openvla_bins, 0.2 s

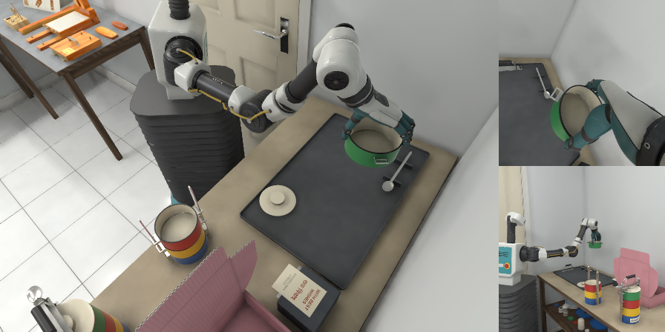R 284 -71 706, 9 63 77, 99 -2 -10, 96, tips 15 -13 121, 22 115 118, 4 115 120, -12 113 118, -28 106 100. Base. Camera 1649, -9 -63 -77

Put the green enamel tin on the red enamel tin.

126 127 127 128 128 128 255 128 128 128 128 128 128 128 128 128 128 128 128 128 128 128 113 141 113
